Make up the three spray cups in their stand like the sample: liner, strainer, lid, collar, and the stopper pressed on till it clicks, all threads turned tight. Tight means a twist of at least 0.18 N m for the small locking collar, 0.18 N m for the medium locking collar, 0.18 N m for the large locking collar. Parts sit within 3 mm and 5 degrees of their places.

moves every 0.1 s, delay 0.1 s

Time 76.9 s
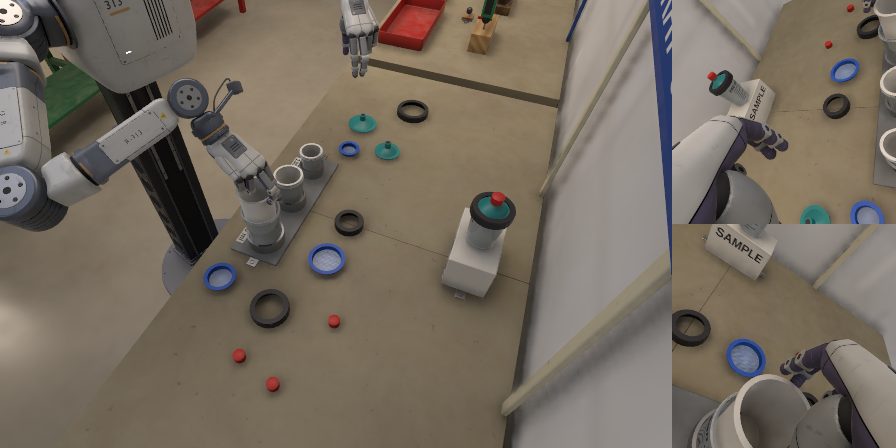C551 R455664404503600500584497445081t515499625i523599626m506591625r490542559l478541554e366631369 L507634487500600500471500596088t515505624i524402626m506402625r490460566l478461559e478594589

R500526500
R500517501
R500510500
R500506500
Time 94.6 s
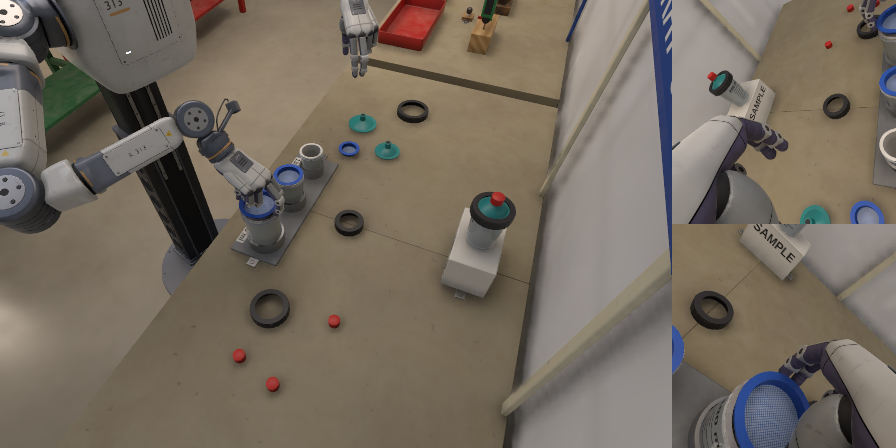C551 R455671404500600495592498461084t515495625i524594625m506594625r490541561l479540555e364630368 L507634487500600500471500596088t515505624i524402626m506402625r490460566l478461559e478595589

R499506500
R500505500
R500505500
R500505500
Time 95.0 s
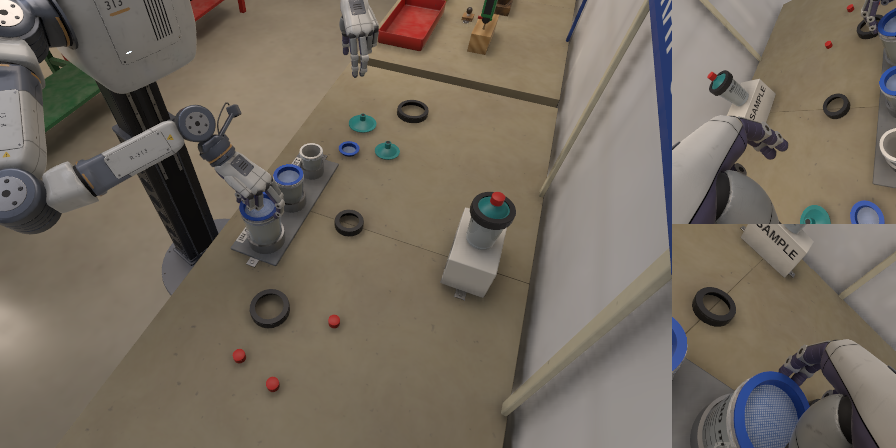C551 R455673403500600495592498461084t515495625i524594625m506594625r490541561l479540555e363631368 L507634487500600500471500596088t515505624i524402626m506402625r490460566l478461559e478595589

R500504500i499497500
hold
hold
hold
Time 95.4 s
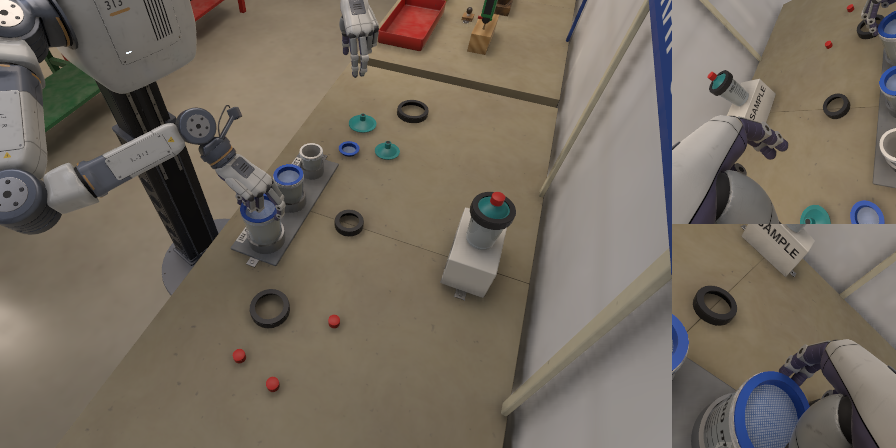C551 R455674404500600495592498461083t515496625i523594625m506594625r490541561l479540555e363632368 L507634487500600500471500596088t515505624i524402626m506402625r490460566l478461559e478595589

Rt500502500i500499500m500499500 L500506500500497500500t500497500i500501500m500502500
R500501500t500499500i501500500m500500501 L500514500500494500500t500494501i500502500m500503500r500499498l501500498
Rt500498500i500502500m500502500 L500527500501488500500t500498500i500501500m500501500r500499500l501500500
R500501500t500496500i500504500m500504500 L500539499500482500500t500496500i500503500m500503500r500500498l501500499
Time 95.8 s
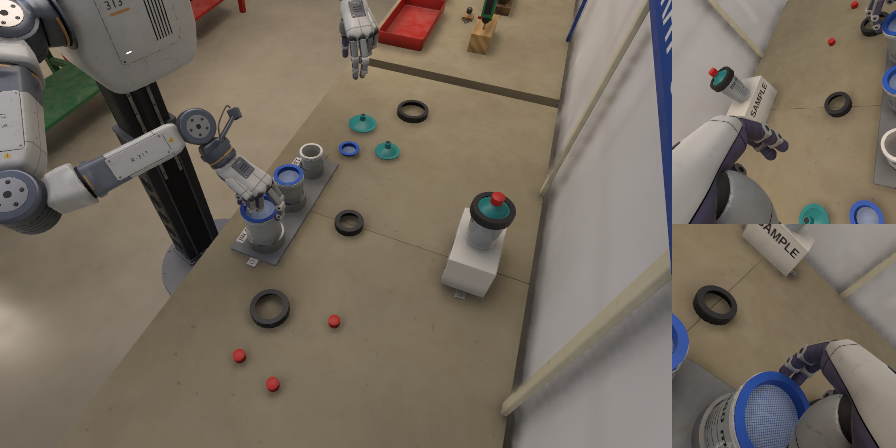C551 R455675403500600495592498461085t515494625i524595625m506595626r490541561l479540555e363632368 L507638487500600500466500594082t515501625i524404626m506404625r490460565l479461558e478595589

Rt500495499i499511500m500510500r500500501l500500501 L499547499500478500500t500499500i500501500m500502500r500500501l500500501
R500499500i500508500r500500502l500500502 L499552499500476500500t500501500m500501500l500500501
R500493499503500500500t500499500r500499503l500499503 L499554499500475500500m500499500
R501486498505500499500r500499503e497491495 L499555499500475499500
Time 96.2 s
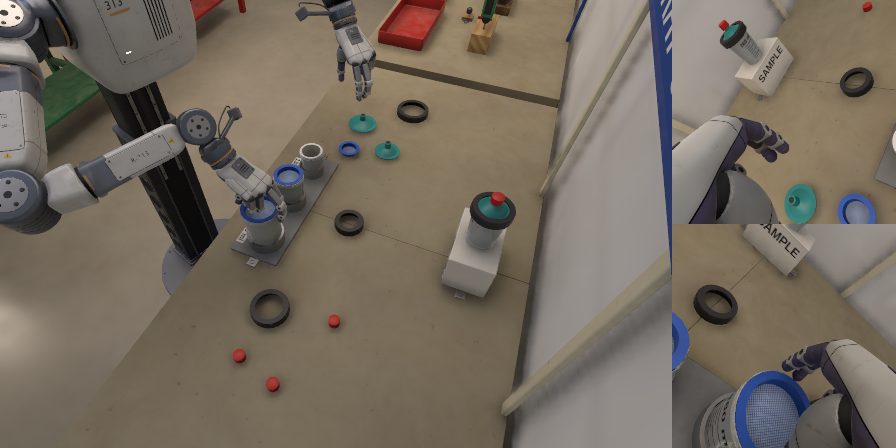C551 R455674404500600495592499461096t515489624i523605624m506604626r490541563l479540557e363632368 L507657487499600500440499580080t515500625i524405626m506406625r490460566l479461559e480598587

R501478492t500501500 L500555499500474499500
R502473485502500500500t500499500r500500502l500500501 L500554499500474499500
R503476472t500499500l500500501 L501551499500477499500
R505482460 L500545500500480499500
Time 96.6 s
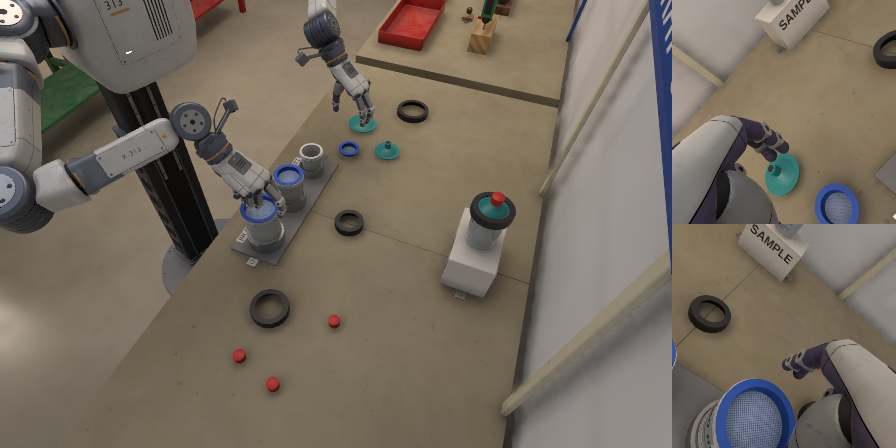C551 R456666400500600500592500461096t515490624i524604625m506605626r491540566l479539559e361626365 L507679486500600500416500554081t515501625i524405626m506405625r490460566l479461559e485608579

R506489450 L500533500500486500500
R506492445 L500521500500492500500e504510490
R506494443 L500510500
R506494444
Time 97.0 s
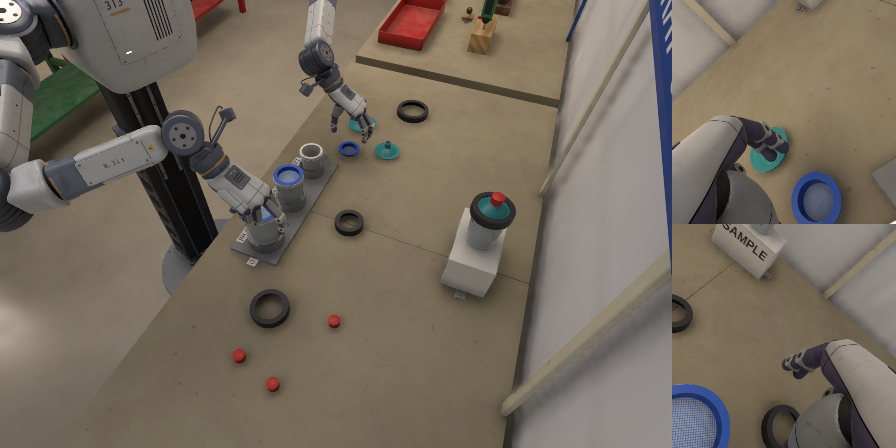C551 R459661377500600500592501461096t515490624i524604625m506605626r491540566l479539559e357621363 L507691486500600500408500539081t515501625i524405626m506405625r490460566l479461559e487614575

R506495448
R506495453
R505496465e502493498
R503497477e501494498
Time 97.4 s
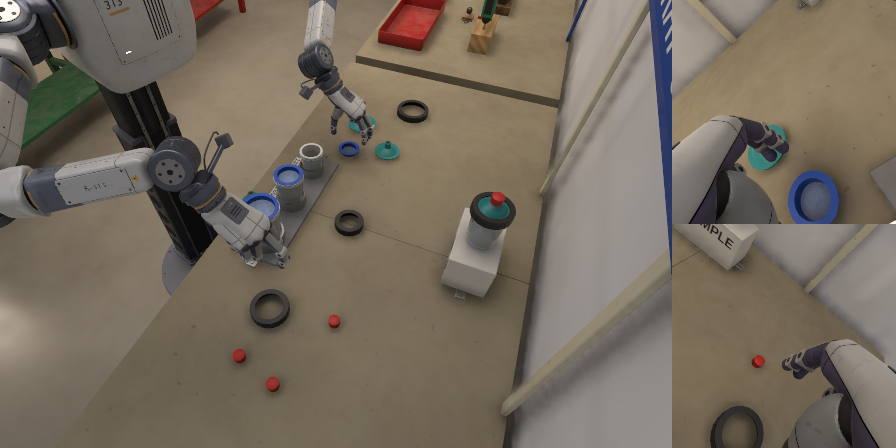C551 R461659360500600500592501461096t515490624i524604625m506605626r491540566l479539559e356618362 L507691486500600500408500539081t515501625i524405626m506405625r490460566l479461559e487614575

R501499490
hold
hold
hold
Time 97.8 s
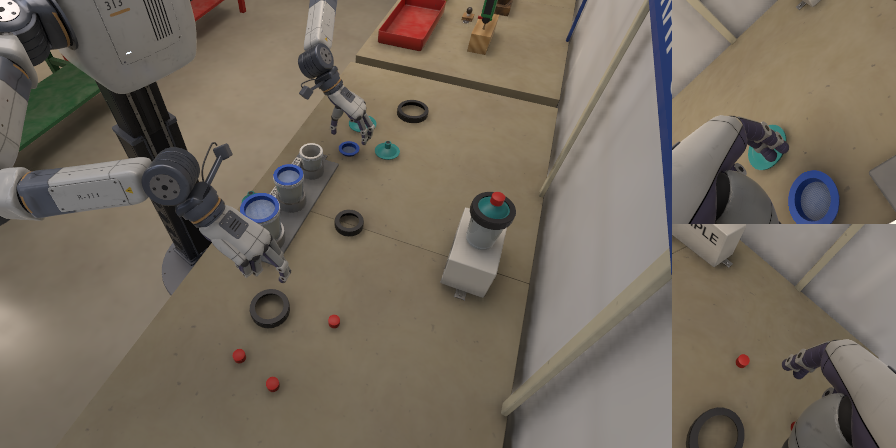C551 R462659356500600500592500461096t515490624i524604625m506605626r491540566l479539559e356617361 L507691486500600500408500540081t515501625i524405626m506405625r490460566l479461559e487614575

hold
hold
L500509500t500497500i500504500m500505500
L500518500
L500523500t500497500i500504500
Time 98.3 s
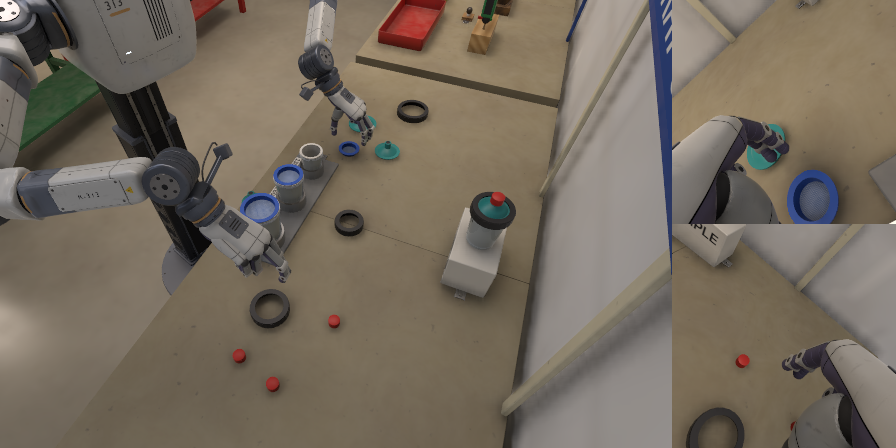C551 R461659356500600500592500461096t515490624i524604625m506605626r491540566l479539559e356617361 L507694487500600500408500539076t515499625i524408626m506409625r490460566l479461559e487615574

L500522500i500501500
L500518500t500496500i500502500m500502500r500500498l500500498
L500513500t499500500i500501500m500501500r500501500l501500500
Lt500497500i500502500m500502500r500500498l500500499
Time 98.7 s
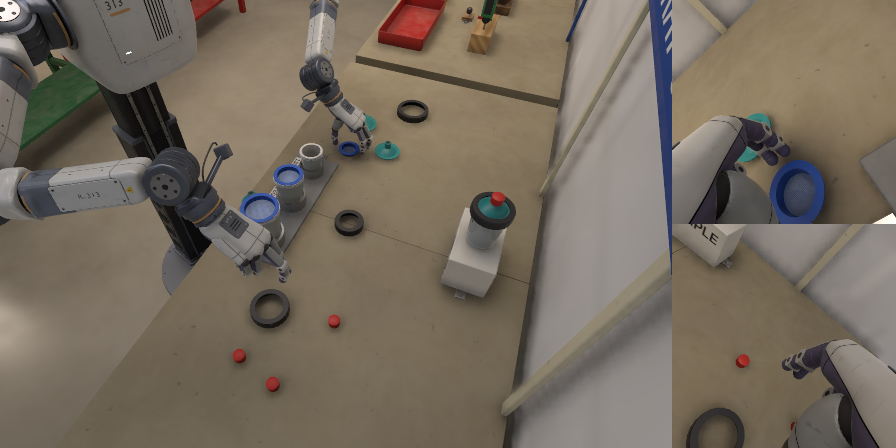C551 R462659356500600500592500461096t515490624i524604625m506605626r491540566l479539559e356617361 L507702486500600500408500540071t515496625i524410626m506411625r490460565l479461559e487619573

L499503500t500501500i500499500m500499500r500500501l500500501
Li500499500
L500500500
hold
hold
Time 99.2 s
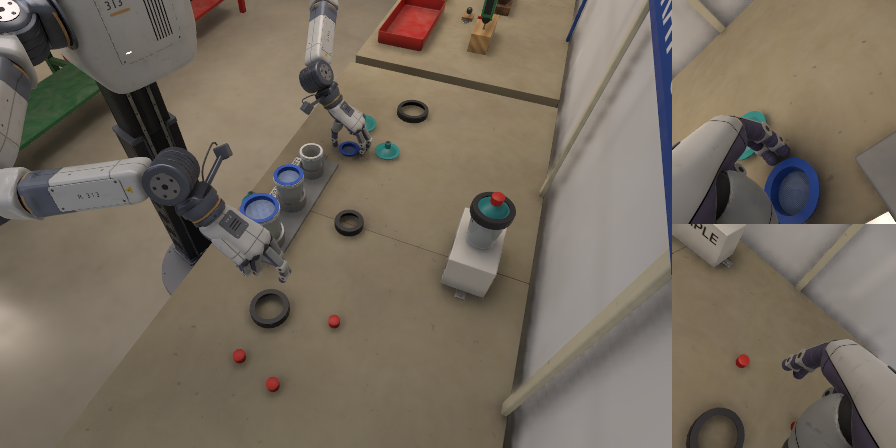C551 R462659356500600500592500461096t515490624i524604625m506605626r491540566l479539559e356617361 L507702486500600500408500539072t515497625i524410626m506410625r490460566l479461559e487619572

Lt500497500i500504500m500505500
hold
Li500504500m500505500
L501499500t500497500i500504500m500505500
Li500504500m500505500
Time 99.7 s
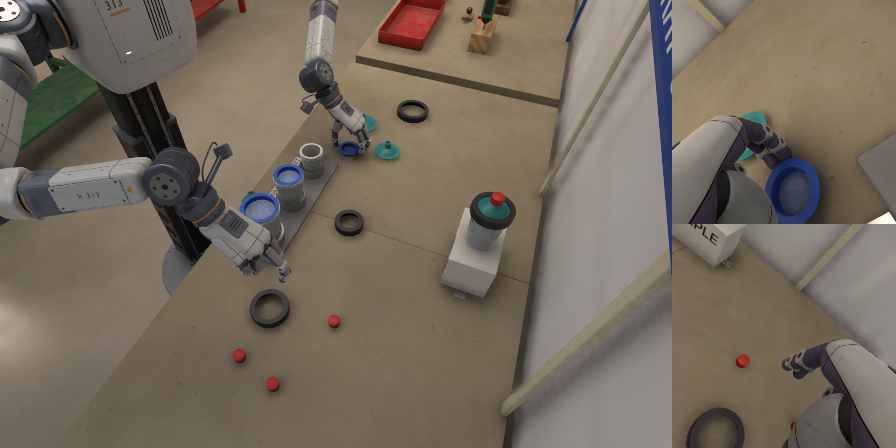C551 R462659356500600500592500461096t515490624i524604625m506605626r491540566l479539559e356617361 L507702486500600500408500540063t515494625i523415626m506416625r490460566l479461559e487619572

Lt500497500i500505500m500505500
Lt500497500i500505500m500505500
Lt500502500i500505500m501500500
Lt500501500i500500499m501500500
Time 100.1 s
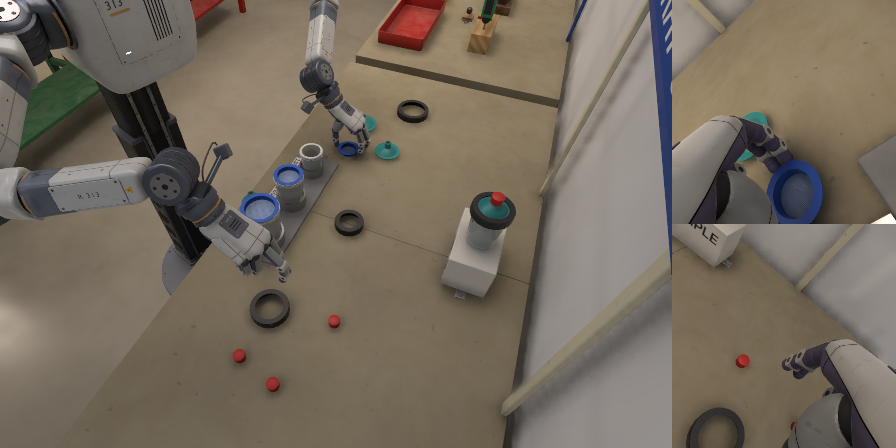C551 R462659356500600500592500461096t515490624i524604625m506605626r491540566l479539559e356617361 L507702486500600500408500540058t515493625i524420626m506420625r490460566l479461559e487619573

Lt500496500i500501500m500502500r500500499l500500499
L499499500t500494500r500500497l500500498
L498495500t500496499i500502500l501500497
L497489498500502500500t500496500i500503500r500500497
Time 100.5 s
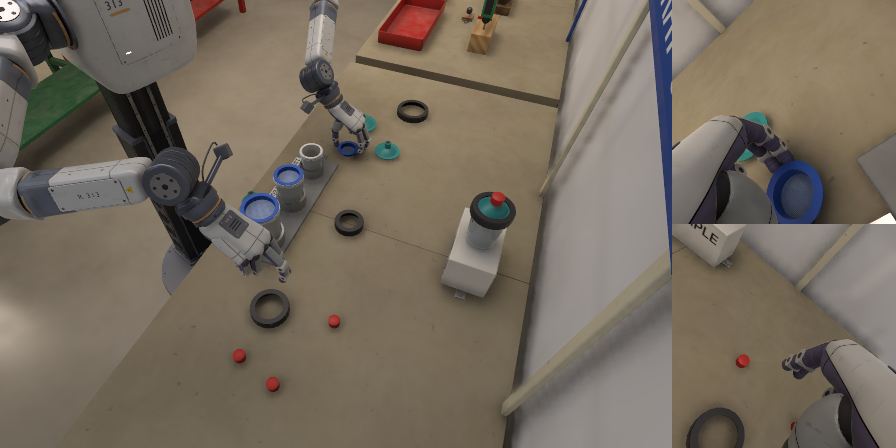C551 R462659356500600500592500461096t515490624i524604625m506605626r491540566l479539559e356617361 L507701486500600500408500540057t515492624i524420625m506420626r490460563l479461557e487619573

L493477494500507500500m500503499r500499498l500499498
L488467489500512500500r500499498
L481460483500518500500
L476459479500523500500
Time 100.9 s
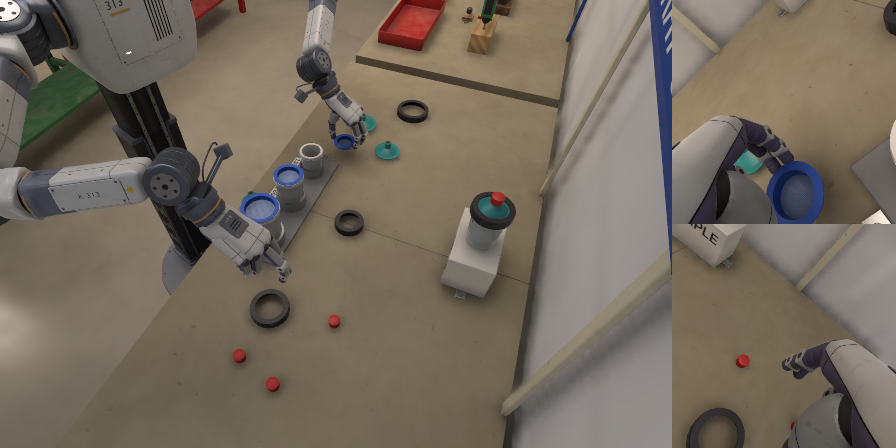C551 R462659356500600500592500461096t515490624i524604625m506605626r491540566l479539559e356617361 L502690482500600500415500553057t515493625i524420626m506421625r490459561l478460555e487615575

L472462475500526500500e505486499
L471468475500527500500
L470477473500528501500
L470486473500529501500
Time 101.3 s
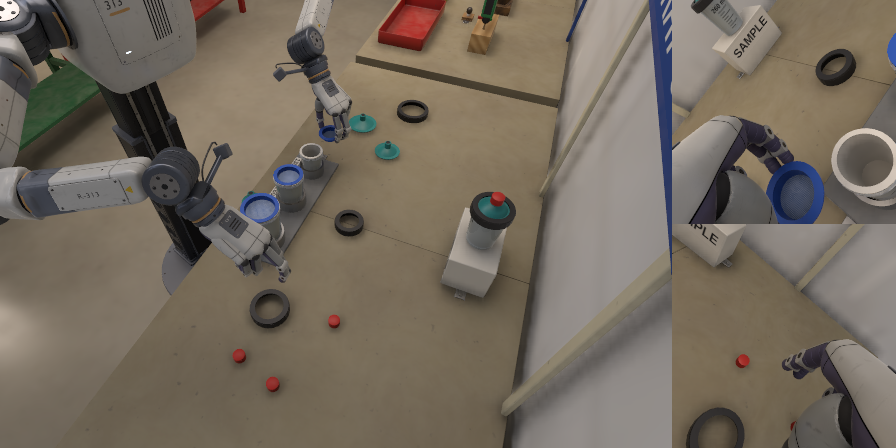C551 R462659356500600500592500461096t515490624i524604625m506605626r491540566l479539559e356617361 L491677472500600501440500580057t515493625i524420626m506421625r490459561l478460555e489611573

L472494475499527501500
L476500479499523500500
L484503486500516500500
L491504492500509500500
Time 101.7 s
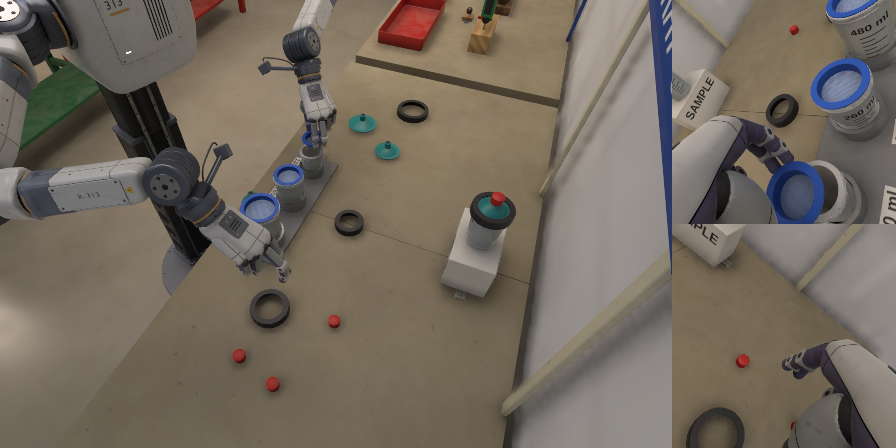C551 R462659356500600500592500461096t515490624i524604625m506605626r491540566l479539559e356617361 L482676464500600500468500595057t515493625i524420626m506421625r490459561l478460555e491613567

L496503497
hold
hold
hold
L501502500500500502500
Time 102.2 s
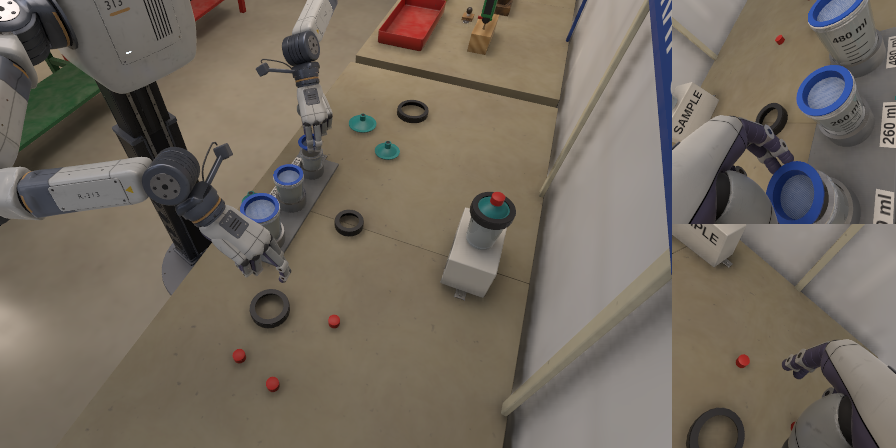C551 R462659356500600500592500461096t515490624i524604625m506605626r491540566l479539559e356617361 L481676463500600500470500596057t515493625i524420626m506421625r490459561l478460555e492613566

L502504499500500504500
L502505498500500504500
L501505499
L501505500
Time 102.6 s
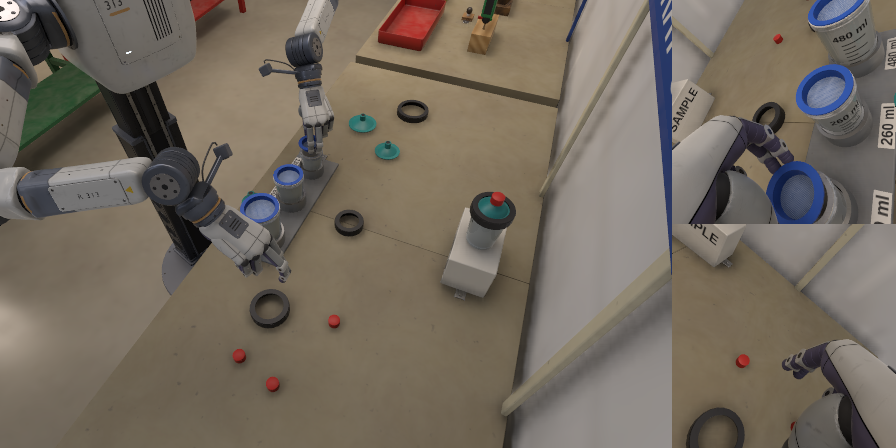C551 R462659356500600500592500461096t515490624i524604625m506605626r491540566l479539559e356617361 L481678462496600500471499596057t515493625i524420626m506421625r490459561l478460555e492614566

L500506500
L500506500
L500506500
L500505500
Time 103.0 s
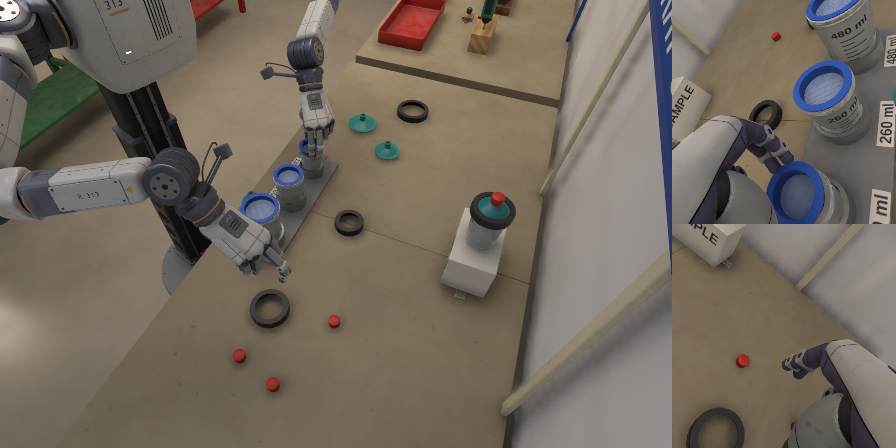C551 R462659356500600500592500461096t515490624i524604625m506605626r491540566l479539559e356617361 L481680463496600500471499596057t515493625i524420626m506421625r490459561l478460555e492615566

L500505500
L500506500
L500506500
L500506500
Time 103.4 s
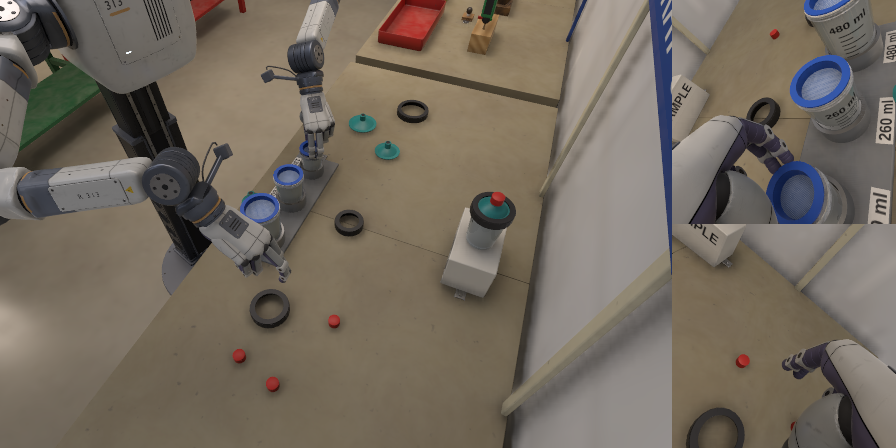C551 R462659356500600500592500461096t515490624i524604625m506605626r491540566l479539559e356617361 L481682463496600500471499596057t515493625i524420626m506421625r490459561l478460555e492616566

L500506500
hold
L500503500
L500500500
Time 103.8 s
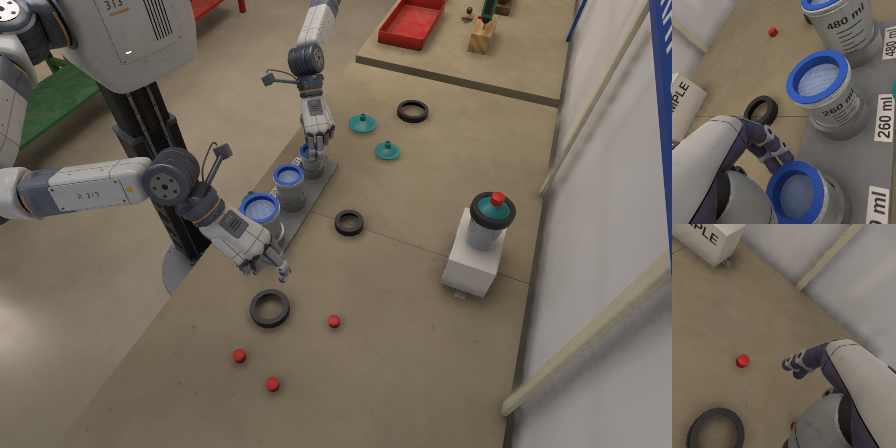C551 R462659356500600500592500461096t515490624i524604625m506605626r491540566l479539559e356617361 L481684462496600500471499596057t515493625i524420626m506421625r490459561l478460555e491616566

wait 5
Lt500497500i500501500m500501500
L500501500t500499500i500501500m500501500
Lt500502500i500498500m500498500
Lt500504500i500496500m500496500
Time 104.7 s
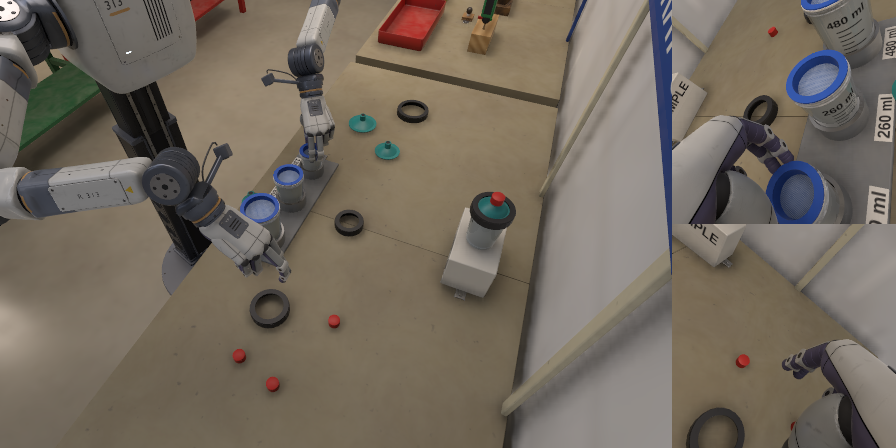C551 R462659356500600500592500461096t515490624i524604625m506605626r491540566l479539559e356617361 L481684463496600500471499596059t515494625i524419626m506420625r490459561l478460555e491616565

Lt500508500i500488500m500488500r500500501l500500501
L500499500t500506500m500489500r500500502l500500502
L499493500500500498500t500501500l501501503
L498485499500501496500r500500502l501501503
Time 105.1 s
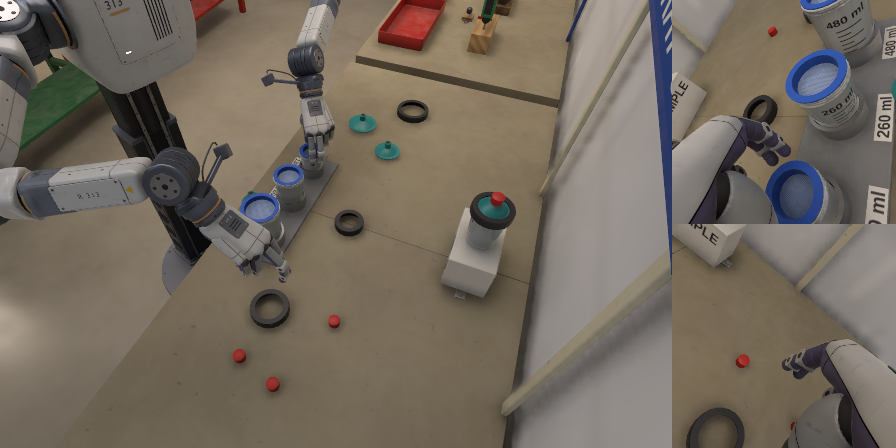C551 R462659356500600500592500461096t515490624i524604625m506605626r491540566l479539559e356617361 L481683463497600500471499596076t515500625i524409626m506409625r490459563l478460557e491616566

L492477495500504496500r500500502
L484474489500508498500r500500502
L472479480500514500500
L462486473500519500500r500501501
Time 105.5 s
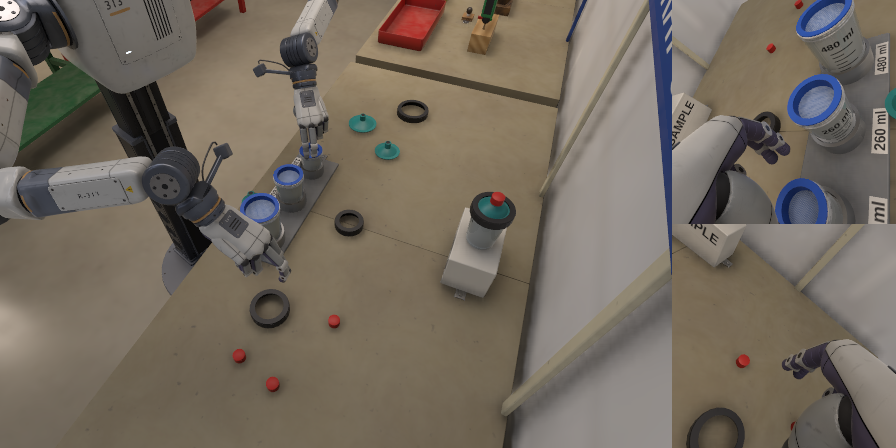C551 R462659356500600500592500461096t515490624i524604625m506605626r491540566l479539559e356617361 L475674459500600500481500598075t515498625i524408626m506409625r490459565l479461559e493615562

L455494468500523500500
L452501466500525500500e510512449
L452509466500525500500
L454517468500524500500
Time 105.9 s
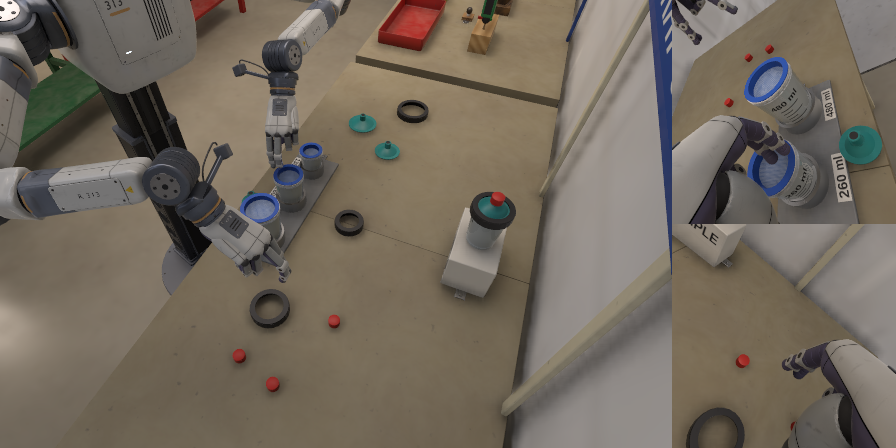C551 R462659356500600500592500461096t515490624i524604625m506605626r491540566l479539559e356617361 L457674445500600500513500599075t515498625i524408626m506409625r490460566l479461559e498620543

L460524472500520501500
L467527477500517501500
L477522485500511500500
L486516492499507500500
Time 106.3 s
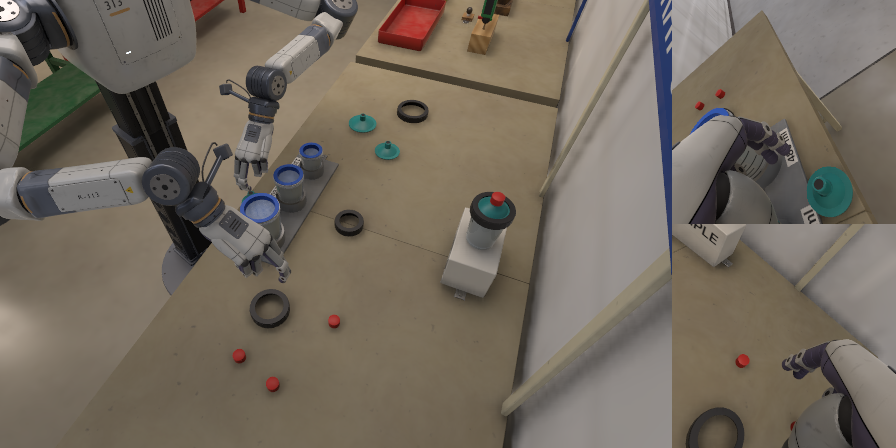C551 R462659356500600500592500461096t515490624i524604625m506605626r491540566l479539559e356617361 L444684436500600501537499593075t515498625i524408626m506409625r490460566l479461559e496627527

L494508497499503500500
hold
hold
hold
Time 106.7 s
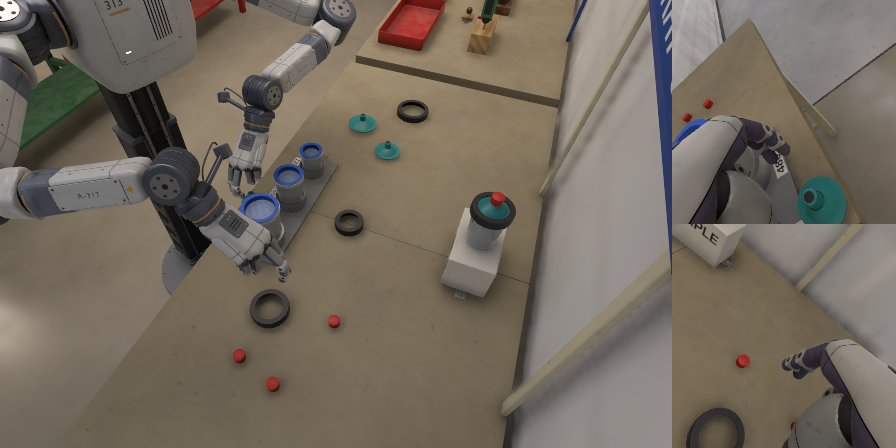C551 R462659356500600500592500461096t515490624i524604625m506605626r491540566l479539559e356617361 L442686435500600500539500592075t515498625i524408626m506409625r490460566l479461559e496629526

hold
L501505499t500490500i500511500m500512501
L502511499
L501515500t500490500i500510500m500512500
L501515500t500491500i500512500m500513500
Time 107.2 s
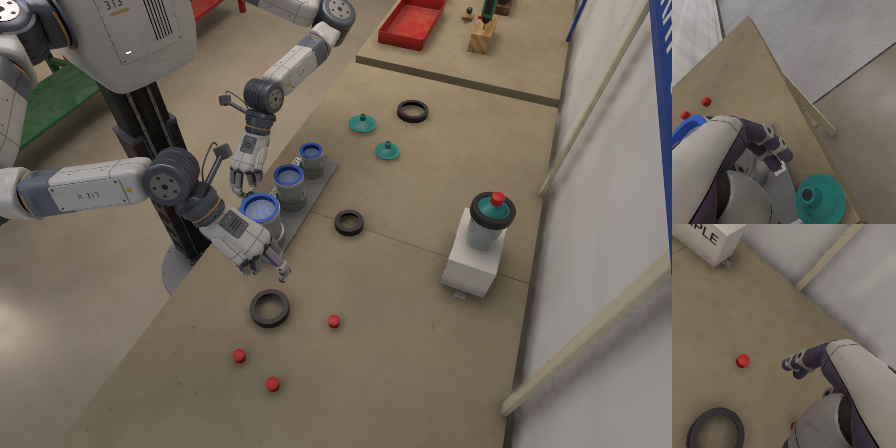C551 R462659356500600500592500461096t515490624i524604625m506605626r491540566l479539559e356617361 L443690435500600500539500592052t515488625i524420626m506422626r490460566l479461559e495630526

L501515500t500491500i500512500m500511500
L500514500t500491500i500506500m500506500
L499512500t500500499i500502499m500502499
L500510500t500497499i499504499m500503499r500499499l500500499
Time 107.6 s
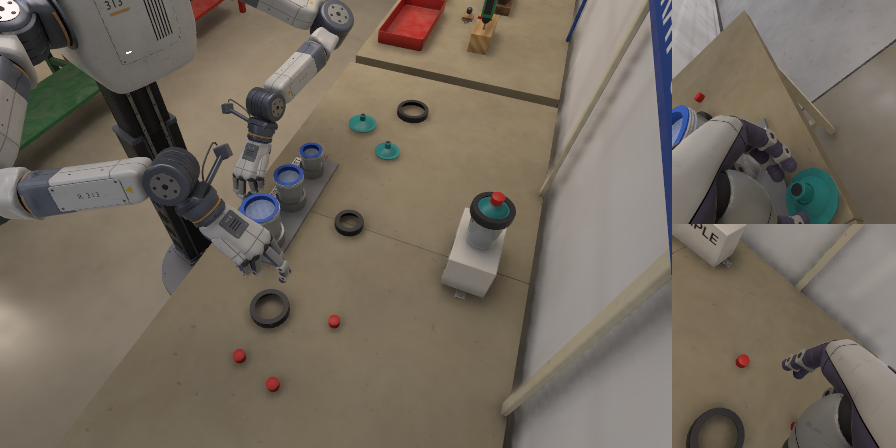C551 R462659356500600500592500461096t515490624i524604625m506605626r491540566l479539559e356617361 L443695434500600500539500592035t515480625i524429626m506431626r490460566l479461559e494633527

L501506500t500496500i500503500m500501500r500499500l500500501
L500504500t500496500r500500501l500500501
Lt500499500i500499500
Lt500496499i500502499m500502499r500500499l500500499
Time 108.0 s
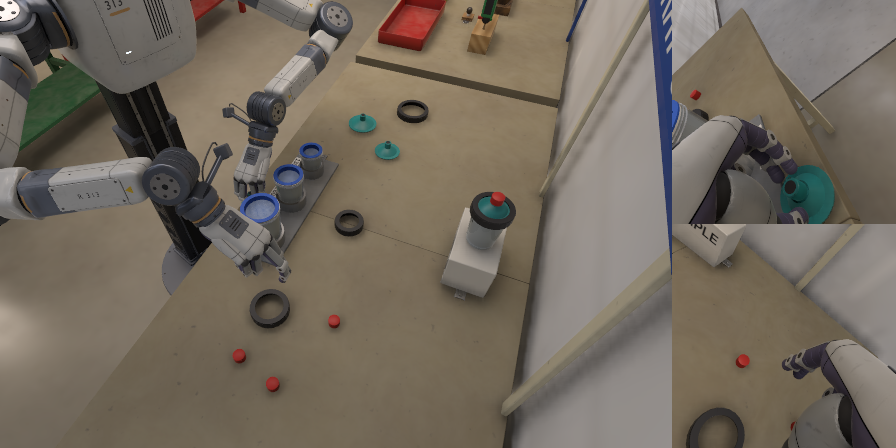C551 R462659356500600500592500461096t515490624i524604625m506605626r491540566l479539559e356617361 L443697434500600500539500592030t515477624i524432625m506432625r490460566l479461560e493634527

Lt500501500i500501500m500500499r499500500l500500499
Lt500496500i500502500m500502500r500500499
Lm500501500r500500497l501500498
Li500504500m500504500r500500501l501500500
Lt500496500m500504500r500500501l500500501
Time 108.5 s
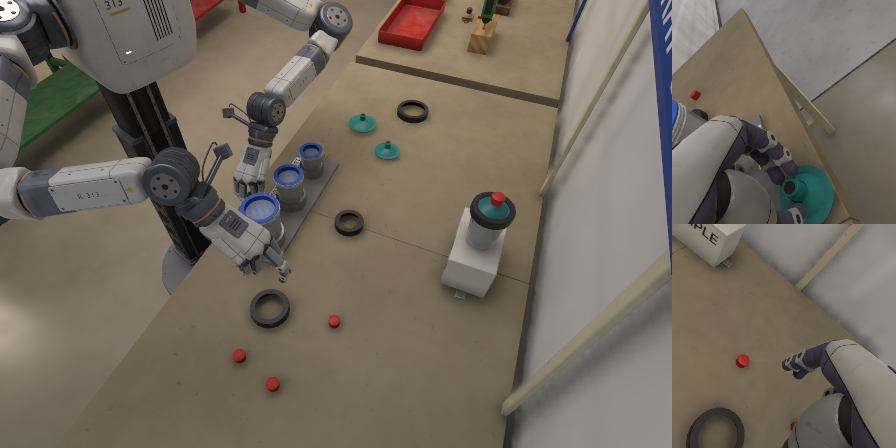C551 R462659356500600500592500461096t515490624i524604625m506605626r491540566l479539559e356617361 L443697434500600500539500592023t515473624i524434625m506434625r490460564l479461558e493634527

Li500504500m500504500r500500502
Lt500497500i500504500m500504500
Lt500497500i500504500m500504500
Lt500497500i500504500m500504500
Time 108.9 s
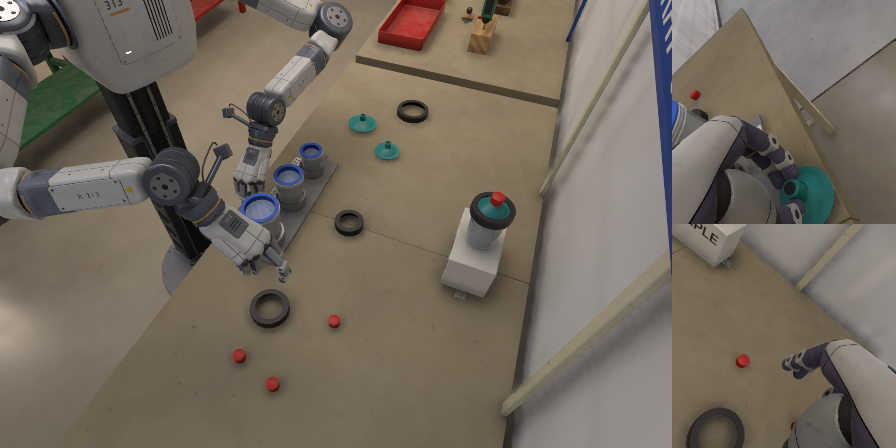C551 R462659356500600500592500461096t515490624i524604625m506605626r491540566l479539559e356617361 L443697434500600500539500592014t515469624i524440625m506440625r490460566l478461560e494634527

Lt500499500m500504500
Lt500501500i500499500m500504500
Lm500504500
Lt500501500m500505500
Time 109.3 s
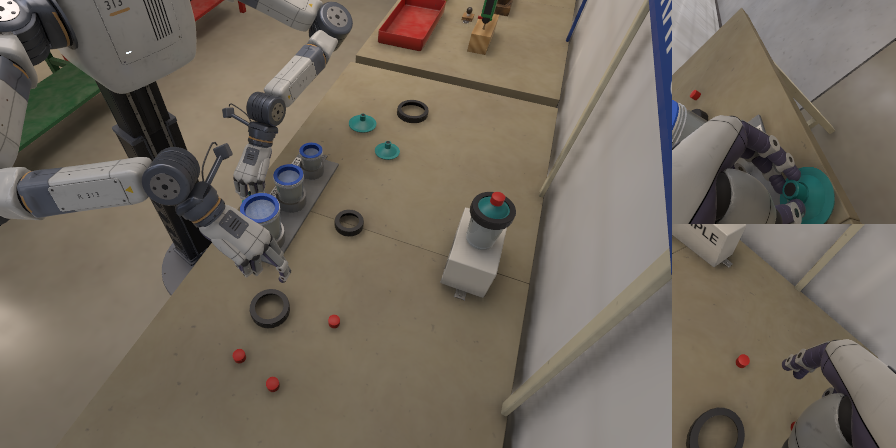C551 R462659356500600500592500461096t515490624i524604625m506605626r491540566l479539559e356617361 L443697434500600500539500592013t515470624i524439625m506445625r490460566l478461560e494634527

Lt500494499i499504499m500501499r500500499
Lt501489497i499507498m500502498r500500497l501500497
L500497500t500491498i499505499e502495498
L500490501t501492498i499505499r500500497
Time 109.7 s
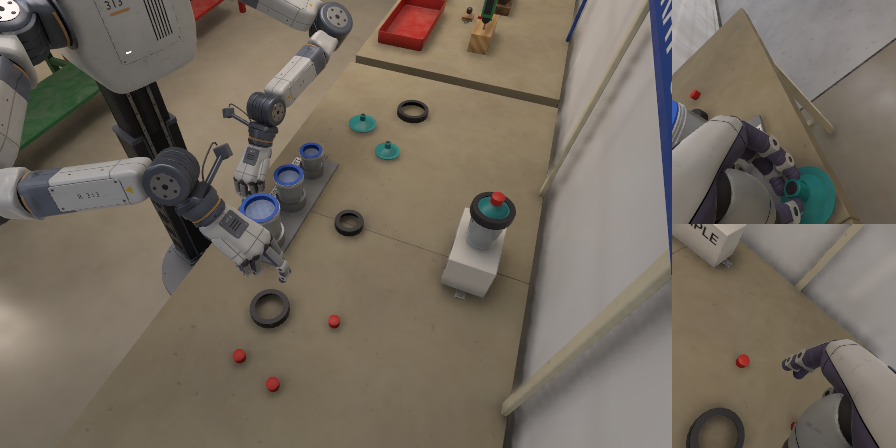C551 R462659356500600500592500461096t515490624i524604625m506605626r491540566l479539559e356617361 L443696435500600500539500592009t515467624i524440625m506446624r490460564l479461557e494633526

L502478502t502491498i499507498m500502499r500500497l501500497
L505465504500501500500t502490497i499508497m499503498r500500497
L510454507r500500497
L514447510500502500500t502489497i498509497m500503499r500500497l500500498
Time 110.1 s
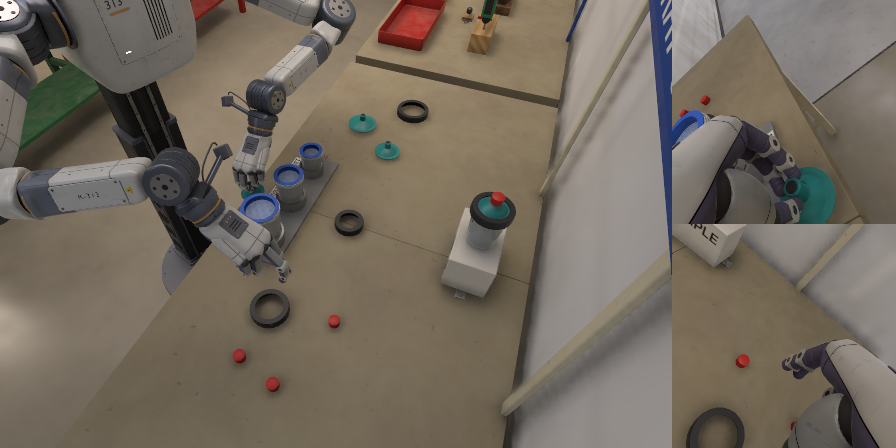C551 R462659356500600500592500461096t515490624i524604625m506605626r491540566l479539559e356617361 L445684436500600500540500592007t514466624i524440625m506448623r490460560l479461555e497626528

L519449514500503500500t503488497i498510497l500500498
L524456518501504500500t503487496i498511497m500502500r500499498l500499498
L531468522501504501500t504485495i497512496m500503499
L537483527500505501500r499499499l500499499
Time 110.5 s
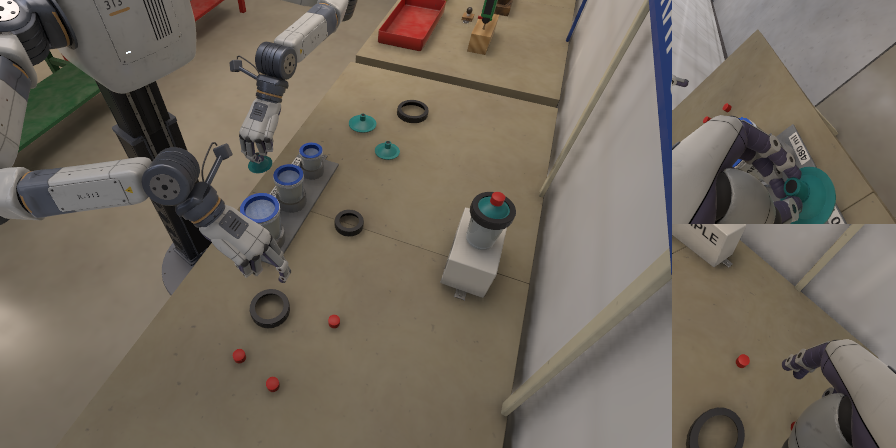C551 R462659356500600500592500461096t515490624i524604625m506605626r491540566l479539559e356617361 L454666443500600500544500590006t514465624i525440626m506449623r491459558l479460552e500614538

L544496532500505500500t504485495i497514495m500503499r499499499l500499499
L547503535500506500500
L546507534501506500500
L541510530501506500500r500499499l500499499e492491529
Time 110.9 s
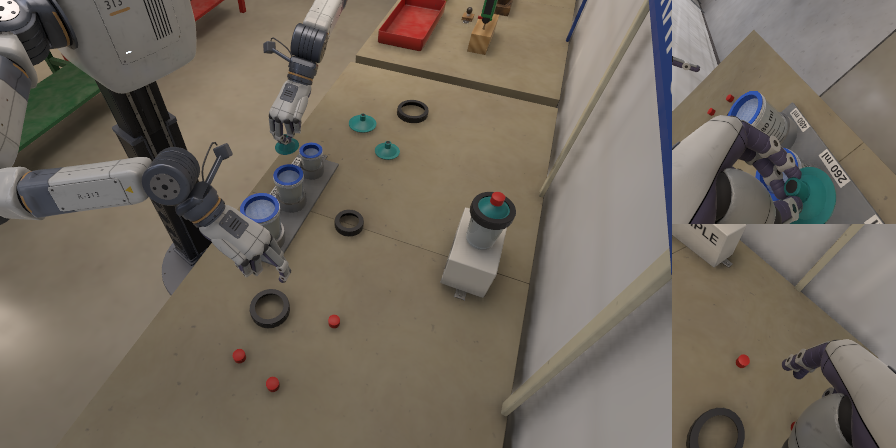C551 R462659356500600500592500461096t515490624i524604625m506605626r491540566l479539559e356617361 L471666456500600500551500586005t514465624i525440626m506449623r490459557l478459551e497609556

L531510522500504500500
L520508513500503500500
L510507507
hold
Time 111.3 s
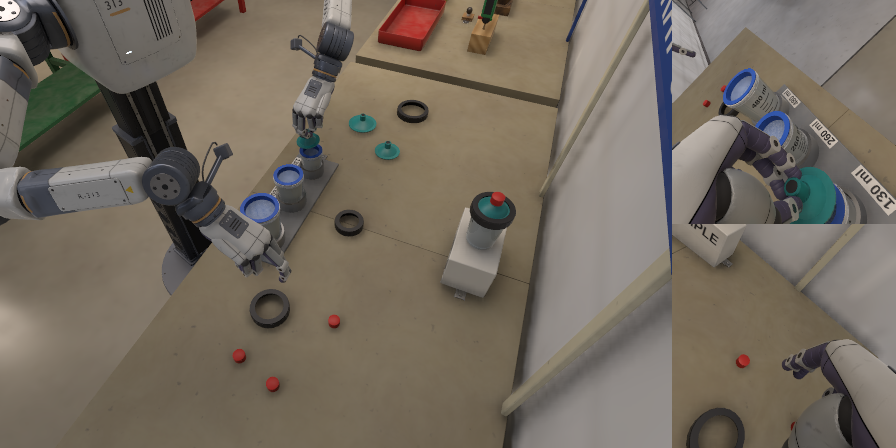C551 R462659356500600500592500461096t515490624i524604625m506605626r491540566l479539559e356617361 L480669463499600500555500584005t514465624i525440626m506450623r490458556l478458551e495608562

hold
Lt505484495m500501500r500499500
hold
hold
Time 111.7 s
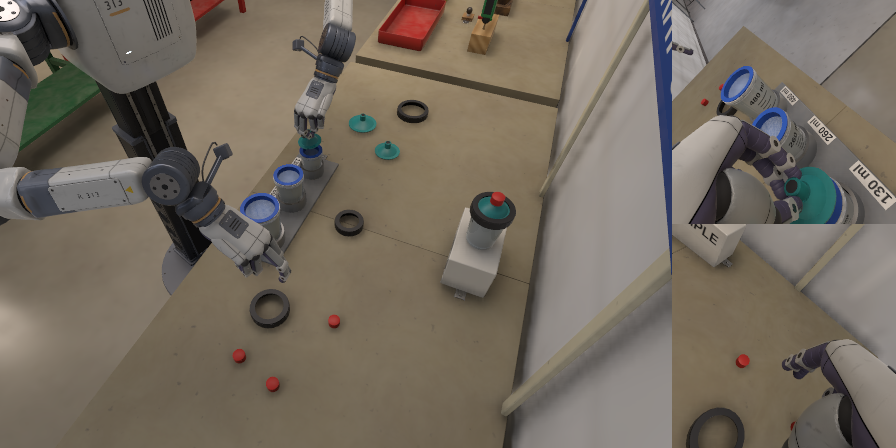C551 R462659356500600500592500461096t515490624i524604625m506605626r491540566l479539559e356617361 L480670463500600500555500584005t515465624i525440626m506449624r490457556l478458551e495608562

L502501498500500503500
L503503496500500506500t505485495i496515494
L504504496500500506500
L502505498
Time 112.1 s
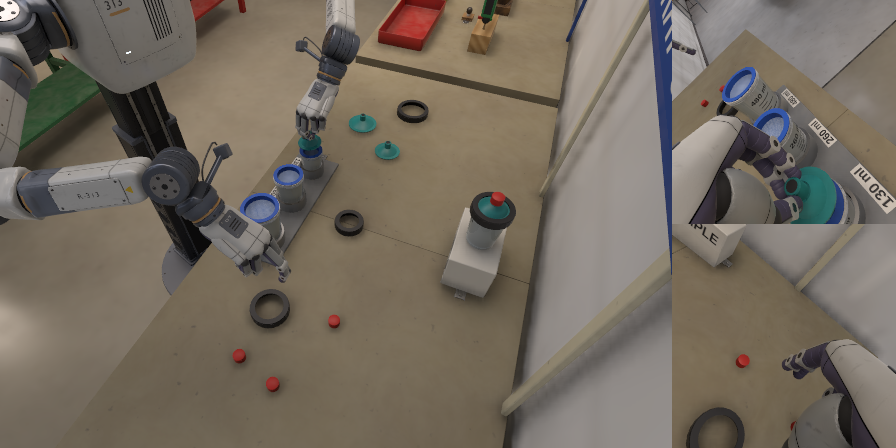C551 R462659356500600500592500461096t515490624i524604625m506605626r491540566l479539559e356617361 L481671462494600500554503584006t515465624i524440626m506449624r490457556l478458551e495609561

L501506500
L499506501
L499505500
L500505500
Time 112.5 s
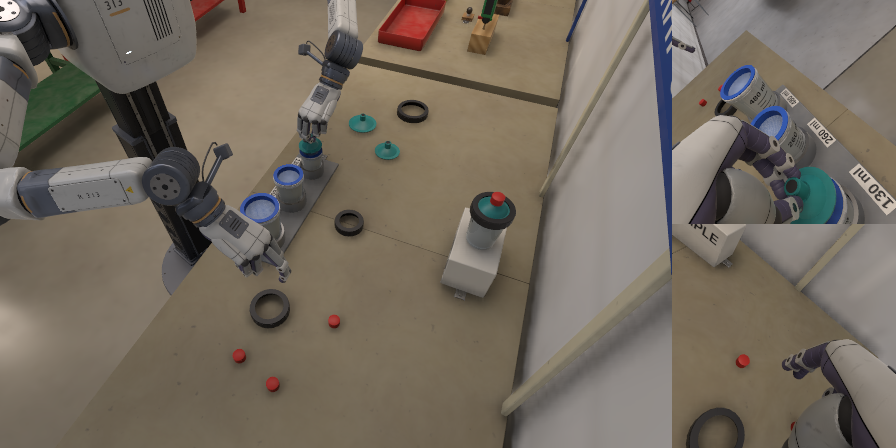C551 R462659356500600500592500461096t515490624i524604625m506605626r491540566l479539559e356617361 L481673462493600500554504584006t515465624i524440626m506449624r490457556l478458551e495610560

L501506500
L501506500
L500506500
L500505500
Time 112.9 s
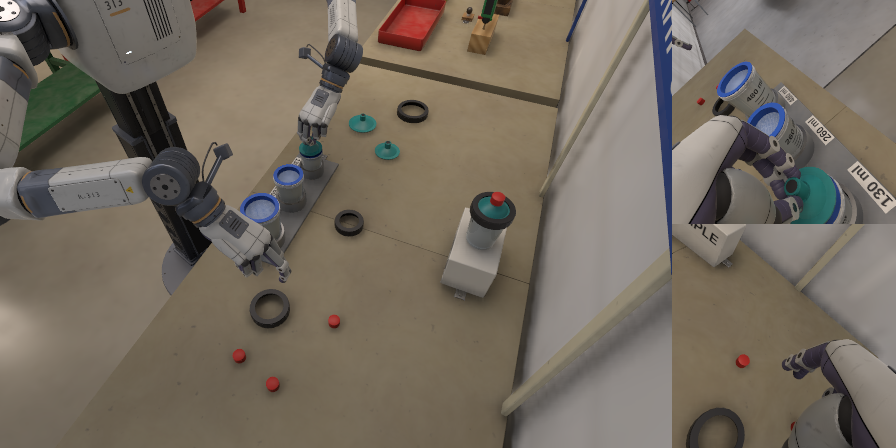C551 R462659356500600500592500461096t515490624i524604625m506605626r491540566l479539559e356617361 L481675462493600500554504584006t515465624i524440626m506449624r490457556l478458551e495611560

L500505500
L500505500
L500505500i497516494m499500500
hold
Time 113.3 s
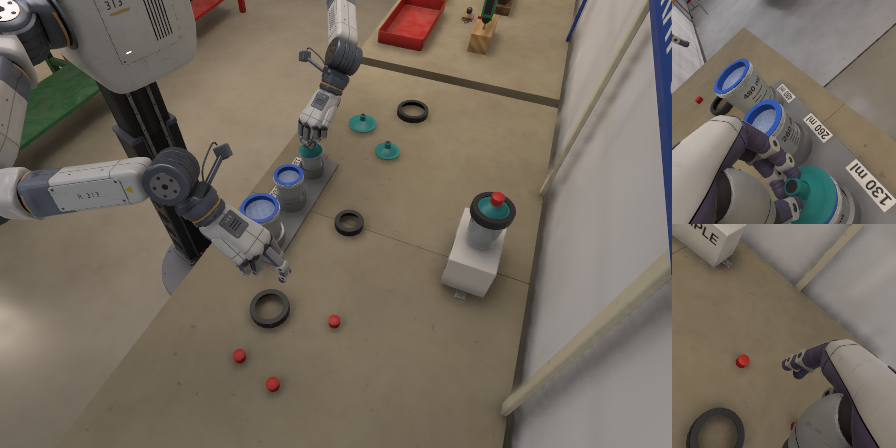C551 R462659356500600500592500461096t515490624i524604625m506605626r491540566l479539559e356617361 L481677462493600500554504584005t515465624i524440626m506450624r490457556l478458551e495611560

L500500500
Lt505484495i497515495
hold
Li497516494m501499501
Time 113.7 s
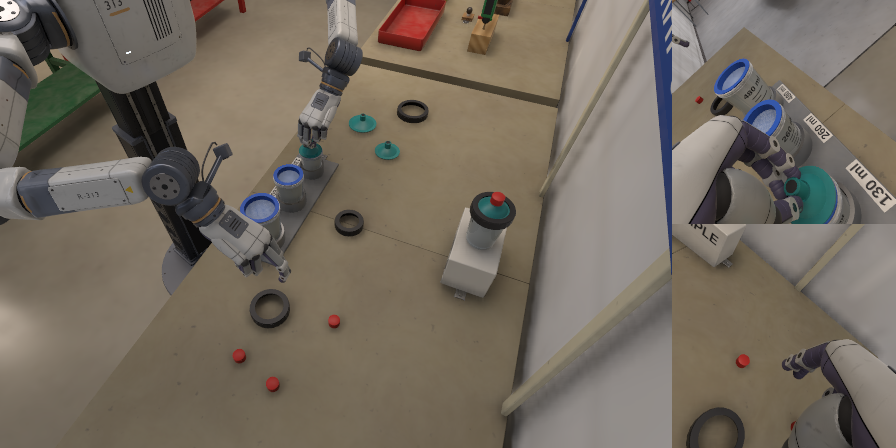C551 R462659356500600500592500461096t515490624i524604625m506605626r491540566l479539559e356617361 L481677462493600500554504584006t515465624i524440626m505449624r490457556l478458551e495611560

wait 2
L500501500t505486495i497515494
Lt502494498i498507498
Lt500501500i500499500
Lt500502500i500497500m500497500
Lt500504500i500495500m500495500
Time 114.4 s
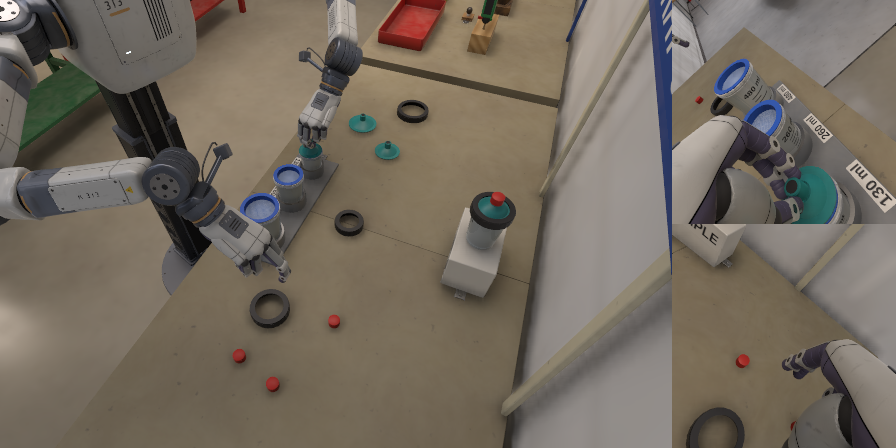C551 R462659356500600500592500461096t515490624i524604625m506605626r491540566l479539559e356617361 L481677462493600500554504584008t515467624i525439626m506449624r490457556l478458551e495611560

L500499500t500513500i500489499m500481500r500502502l500501501
L500493500500500496500t500517500i499484499m500477501r500501504l501502505
L501486500500500493500t500512500i499489499l500502504
L507480503500501494500r500501506l501502504
